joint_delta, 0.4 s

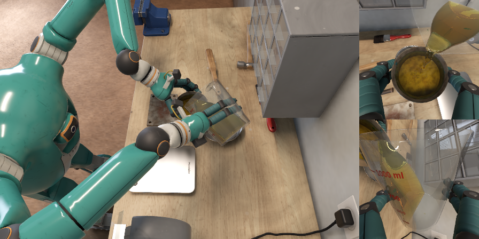R joints 140 71 -102 99 -85 24 -138, 661 -61 1126, 65 59 -47, 54 7 84, 101, tips 0 -62 145, 12 57 147, -12 56 147. L joints 151 57 -109 116 -111 57 1, 578 38 1048, 72 -15 -68, -20 -98 0, 94, tips 0 59 146, 12 -52 147, -12 -53 146. Torso joints 398. Camera 611 -464 1721, -8 55 -83, 100 4 -7

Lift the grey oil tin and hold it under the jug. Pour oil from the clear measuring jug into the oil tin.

R501501500502498500503485t500531500i500478501m500478501 L501501500501501501500485t500492501i500506500m500507500
